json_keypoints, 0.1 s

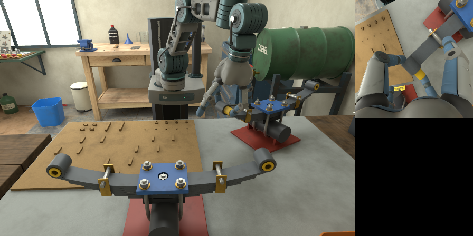R 585 197 195, -17 -9 -98, 88 43 -19, 55, tips 0 -39 156, 97 0 156, 0 35 156, -98 0 156. Base. Camera 1216 36 487, -89 1 -46, 2 100 -2
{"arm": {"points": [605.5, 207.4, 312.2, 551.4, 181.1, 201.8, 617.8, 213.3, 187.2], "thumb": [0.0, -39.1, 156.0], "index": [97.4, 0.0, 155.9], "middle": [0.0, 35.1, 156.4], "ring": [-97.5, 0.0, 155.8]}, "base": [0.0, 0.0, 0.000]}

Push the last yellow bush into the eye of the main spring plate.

{"arm": {"points": [606.1, 206.9, 310.6, 556.0, 183.3, 200.0, 608.8, 209.0, 186.9], "thumb": [0.0, -13.2, 145.8], "index": [97.5, 0.0, 155.8], "middle": [0.0, -3.3, 136.5], "ring": [-97.6, 0.0, 155.7]}}
